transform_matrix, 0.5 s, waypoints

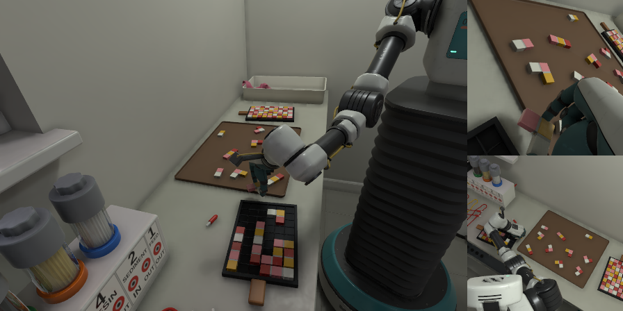R 548 -302 58, 0 -2 -100, -46 -89 2, 27, tips 15 18 124, 15 74 125, 6 45 62, -10 42 56, -22 41 51. Base. Camera 968 80 526, -56 -64 -53, -72 69 -7
matrix: 0.886 -0.463 0.002 0.548 -0.463 -0.886 -0.018 -0.302 0.010 0.015 -1.000 0.058; gripper: 0.027; thumb: 0.015 0.018 0.124; index: 0.015 0.074 0.125; middle: 0.006 0.045 0.062; ring: -0.010 0.042 0.056; little: -0.022 0.041 0.051
base: 0.000 0.000 0.000

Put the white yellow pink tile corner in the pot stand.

matrix: 0.886 -0.463 0.002 0.546 -0.463 -0.886 -0.018 -0.302 0.010 0.015 -1.000 0.059; gripper: 0.012; thumb: 0.016 0.029 0.123; index: 0.016 0.062 0.123; little: -0.021 0.041 0.051
base: 0.025 0.035 -0.049
